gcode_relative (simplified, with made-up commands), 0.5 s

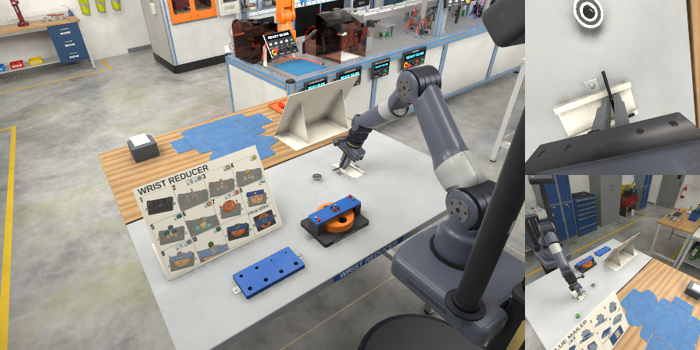R 642 -64 19, 29 11 -95, 95 3 30, 10. Base. Camera -298 797 834, 74 -37 -56, -49 -87 -8

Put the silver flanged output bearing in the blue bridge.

G91 G1 X-9.3 Y-3.8 Z40.2 A-2.7 B7.6 C-0.1 S9.8
